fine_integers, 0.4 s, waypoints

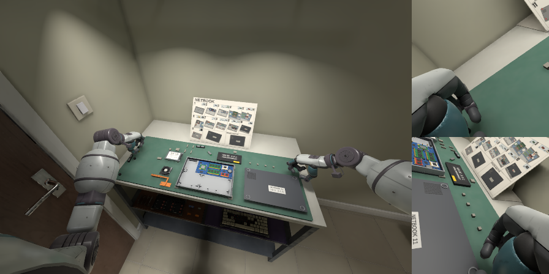R 692 -347 52, -5 6 -100, 66 75 1, 10, tips 24 37 133, 26 80 135, 9 54 93. L 686 577 47, 10 3 -99, -99 0 -10, 6, tips 24 -39 133, 27 -77 135, 9 -54 93. Base. Head 13 41. Camera 130 19 722, 74 17 -65, 22 -98 0
69202,-34748,5170,-10902,-28750,-597,979,2445,3670,13289,2624,7977,13510,853,5400,9254,68552,57741,4737,-21513,21584,-796,620,2437,-3914,13332,2666,-7718,13530,857,-5430,9294,0,0,0,2237,7140

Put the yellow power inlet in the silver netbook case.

69183,-34751,5177,-10896,-28748,-603,997,2439,3687,13291,2645,7982,13512,853,5386,9200,69394,61202,4436,-21482,21518,-822,636,2450,-3947,13317,2679,-7764,13487,782,-5433,9264,-7,-2,0,2226,7143
